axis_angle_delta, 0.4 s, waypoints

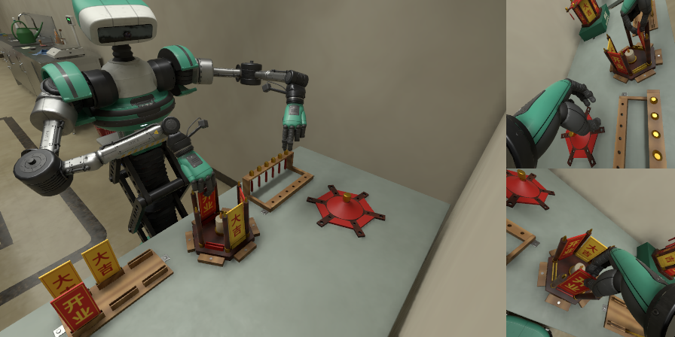R 455 -34 170, -6 7 -100, 100 0 -6, 0, tips 15 40 124, 24 52 125, 7 52 125, -10 43 56, -22 42 51. L 536 272 242, 0 0 -100, -58 81 0, 34, tips 15 -22 124, 24 -71 125, 6 -71 126, -10 -40 66, -21 -39 59. Base. Camera 1018 -415 689, -57 61 -55, 73 68 -1

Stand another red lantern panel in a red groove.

right position: 0.0 -0.2 -0.5; rotation: 0.05 0.07 1.00 0.4; thumb: 0.7 4.3 -2.8; index: -0.6 -2.0 -1.1; middle: -0.3 -2.4 -1.7; ring: 0.0 0.0 0.0; little: 0.1 -0.1 0.1
left position: -0.1 -0.1 0.0; thumb: 0.0 0.1 0.0; index: 0.1 0.0 0.1; middle: 0.0 0.0 0.0; ring: 0.0 0.0 -0.1; little: 0.0 0.0 -0.2
base: 0.0 0.0 0.0
